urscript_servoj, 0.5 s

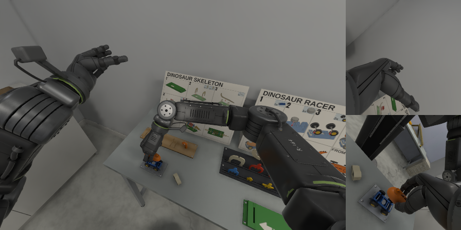R joints 76 27 -86 96 112 -69 -88, 425 14 103, 15 19 -97, -81 59 -1, 23, tips 12 19 105, 19 55 105, 5 56 105, -8 36 47, -18 35 43. L joints 57 35 -34 139 17 -74 141, 492 63 468, 52 -85 11, -85 -52 2, 81, tips 13 10 103, 18 -89 104, 3 -89 105, -11 -90 102, -24 -88 86. Torso joints 701. Base. Camera 135 -15 577, 72 -14 -68, -18 -98 0
servoj([1.3220, 0.4773, -1.5031, 1.6700, 1.9503, -1.2129, -1.5309]) # right
rq_move(181) # right
set_thumb([0.012, 0.019, 0.105]) # right
set_index([0.019, 0.055, 0.105]) # right
set_middle([0.005, 0.056, 0.105]) # right
set_ring([-0.008, 0.036, 0.047]) # right
set_little([-0.018, 0.035, 0.043]) # right
servoj([0.9956, 0.6124, -0.5928, 2.4313, 0.2954, -1.2933, 2.4668]) # left
rq_move(0) # left
set_thumb([0.013, 0.010, 0.103]) # left
set_index([0.018, -0.089, 0.104]) # left
set_middle([0.003, -0.089, 0.105]) # left
set_ring([-0.011, -0.090, 0.102]) # left
set_little([-0.024, -0.088, 0.086]) # left
set_torso([0.701])
set_base([0.000, 0.000, 0.0000])

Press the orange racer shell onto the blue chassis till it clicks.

servoj([1.2682, 0.4546, -1.5294, 1.6497, 1.8846, -1.1620, -1.5413]) # right
rq_move(229) # right
set_thumb([0.014, 0.038, 0.100]) # right
set_index([0.018, 0.044, 0.102]) # right
set_middle([0.004, 0.048, 0.102]) # right
set_base([0.000, 0.000, -0.0001])
